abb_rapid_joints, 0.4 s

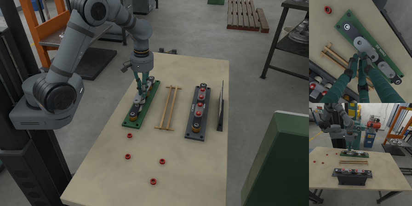R joints 49 -95 31 99 -15 58 -45, 428 151 959, 0 0 -100, -97 26 0, 12. Torso joints 775. Base. Camera 489 -710 1581, -1 78 -62, 100 0 -1
MoveAbsJ [49.2,-94.7,31.4,99.2,-15.4,58.0,-45.3], vmax, fine, tool0;
g_MoveTo 11.8;
Set_torso [774.6];
Set_base [0.0,0.0,0.0];

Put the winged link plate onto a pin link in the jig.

MoveAbsJ [49.0,-94.7,33.1,99.1,-14.9,56.1,-44.5], vmax, fine, tool0;
g_MoveTo 7.1;
Set_base [0.0,0.1,0.0];
